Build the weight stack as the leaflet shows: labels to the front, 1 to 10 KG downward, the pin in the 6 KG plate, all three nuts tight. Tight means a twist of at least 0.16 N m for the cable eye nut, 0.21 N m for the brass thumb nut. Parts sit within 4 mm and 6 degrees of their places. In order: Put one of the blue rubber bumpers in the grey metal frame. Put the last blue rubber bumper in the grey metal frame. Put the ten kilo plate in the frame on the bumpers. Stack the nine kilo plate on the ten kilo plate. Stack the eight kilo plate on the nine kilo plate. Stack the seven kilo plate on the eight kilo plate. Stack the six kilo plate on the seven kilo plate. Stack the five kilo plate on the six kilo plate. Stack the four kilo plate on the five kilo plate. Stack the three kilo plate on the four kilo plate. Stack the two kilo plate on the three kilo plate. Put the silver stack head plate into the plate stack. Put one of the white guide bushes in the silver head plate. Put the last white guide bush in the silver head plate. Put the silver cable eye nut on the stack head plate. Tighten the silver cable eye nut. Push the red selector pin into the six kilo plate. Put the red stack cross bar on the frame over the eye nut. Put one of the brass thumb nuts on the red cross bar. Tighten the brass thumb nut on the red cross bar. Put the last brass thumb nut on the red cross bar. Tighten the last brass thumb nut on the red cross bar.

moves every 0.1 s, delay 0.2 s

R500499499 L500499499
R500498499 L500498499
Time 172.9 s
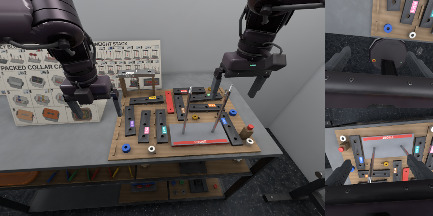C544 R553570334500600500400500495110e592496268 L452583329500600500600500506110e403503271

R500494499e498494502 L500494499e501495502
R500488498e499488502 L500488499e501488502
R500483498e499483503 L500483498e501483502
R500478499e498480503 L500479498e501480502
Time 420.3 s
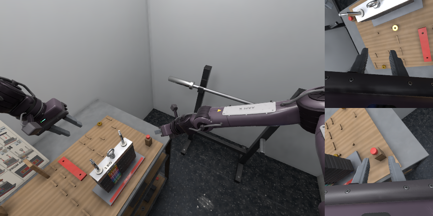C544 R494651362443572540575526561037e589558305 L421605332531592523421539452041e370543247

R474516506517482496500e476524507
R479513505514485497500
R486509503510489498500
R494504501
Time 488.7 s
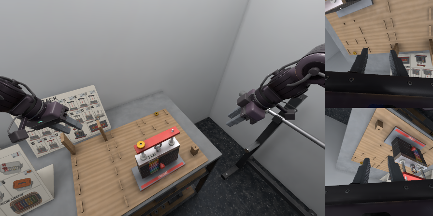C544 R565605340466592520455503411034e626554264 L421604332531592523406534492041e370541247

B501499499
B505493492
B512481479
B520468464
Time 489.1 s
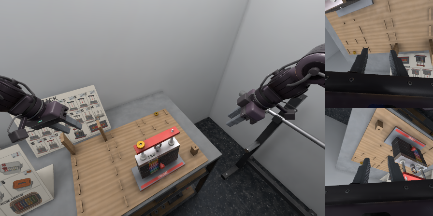C544 R565604340466592520455503411034e627554264 L421604332531592523406534492041e371541249

B525459454
B528454449
B528455450
B524460456
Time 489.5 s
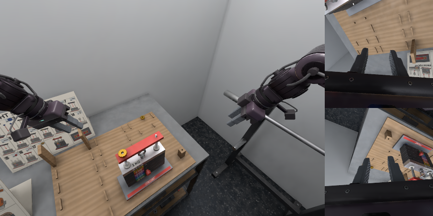C544 R567605341466592520455503411034e630554263 L422605333531592522406534492041e375540253

B518470466
B511483480
B505493491
B508492488
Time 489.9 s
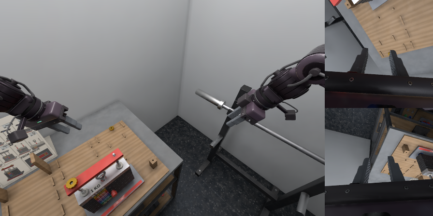C545 R564605339465592520455502411034e624554261 L420604331531593522406533492041e368541246

B519483475
B530472461
B537464452
B539461448
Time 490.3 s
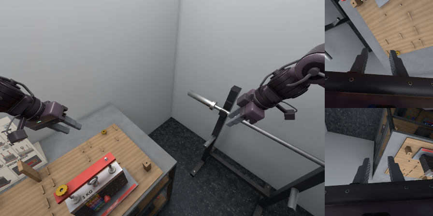C544 R566603341467592521455504411034e632554267 L422605333532592523407535493041e376541256

B538463450
B532468457
B523477469
B510486480
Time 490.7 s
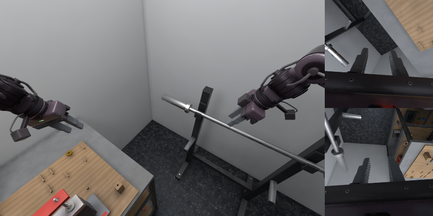C545 R565606339465592519455502411034e625554261 L420604331530593522406533492041e369541248

hold
hold
hold
hold
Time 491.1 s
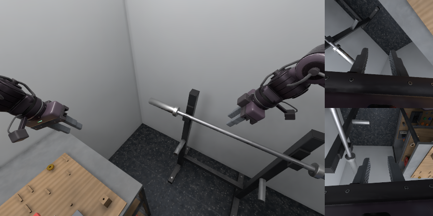C544 R566604340466592520456503410034e627554264 L422605332531592522406534492041e372540248

hold
hold
hold
hold
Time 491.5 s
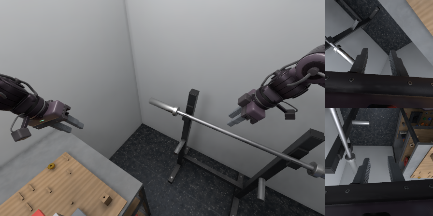C544 R567604341466592520455503411034e628555265 L423604333531592523406534492041e373540251

hold
L494508501498493499500 B500500500
L486517502496485498500
L480523502494479498500
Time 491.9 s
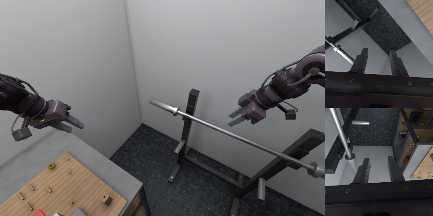C544 R567604341466592520455503411034e628555265 L423605333531592523406534491041e372541250

L477526502493476497500
L477527502494475497500
L477527501494475498500
L476527501493475498500
